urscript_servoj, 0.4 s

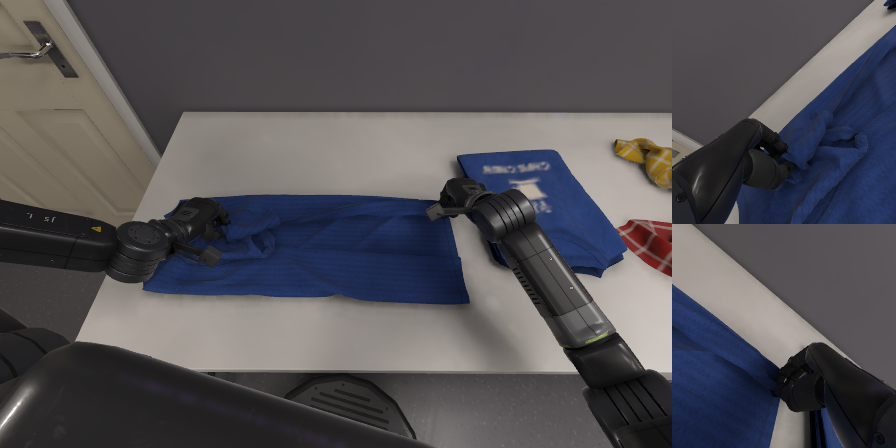R joints 32 24 -40 94 17 -59 28, 555 -114 851, 19 5 -98, 95 25 19, 0, tips 16 44 123, 22 58 126, 4 54 125, -12 52 122, -27 54 109. L joints -62 103 11 128 -18 -47 118, 363 358 866, 27 1 -96, -96 -5 -27, 0, tips 16 -41 123, 21 -57 125, 4 -56 125, -12 -54 122, -27 -55 109. Torso joints 344. Base. Head 15 54. Camera 66 21 1426, 55 15 -82, 26 -97 0
servoj([0.5526, 0.4174, -0.7041, 1.6357, 0.2882, -1.0302, 0.4967]) # right
rq_move(255) # right
set_thumb([0.016, 0.044, 0.123]) # right
set_index([0.022, 0.058, 0.126]) # right
set_middle([0.004, 0.054, 0.125]) # right
set_ring([-0.012, 0.052, 0.122]) # right
set_little([-0.027, 0.054, 0.109]) # right
servoj([-1.0857, 1.7937, 0.1893, 2.2333, -0.3189, -0.8223, 2.0576]) # left
rq_move(254) # left
set_thumb([0.016, -0.041, 0.123]) # left
set_index([0.021, -0.057, 0.125]) # left
set_middle([0.004, -0.056, 0.125]) # left
set_ring([-0.012, -0.054, 0.122]) # left
set_little([-0.027, -0.055, 0.109]) # left
set_torso([0.344])
set_base([0.000, 0.000, 0.0000])
set_head([0.2602, 0.9501])

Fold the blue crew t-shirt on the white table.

servoj([0.5417, 0.4234, -0.7031, 1.6531, 0.2829, -1.0354, 0.5023]) # right
rq_move(218) # right
set_thumb([0.015, 0.033, 0.125]) # right
set_index([0.021, 0.060, 0.126]) # right
set_middle([0.004, 0.060, 0.125]) # right
set_ring([-0.012, 0.060, 0.122]) # right
set_little([-0.027, 0.062, 0.109]) # right
servoj([-1.0734, 1.7861, 0.1709, 2.2460, -0.3256, -0.8309, 2.0542]) # left
rq_move(213) # left
set_thumb([0.015, -0.032, 0.124]) # left
set_index([0.021, -0.061, 0.125]) # left
set_middle([0.004, -0.061, 0.126]) # left
set_ring([-0.012, -0.061, 0.122]) # left
set_little([-0.027, -0.063, 0.109]) # left
set_head([0.2585, 0.9501])
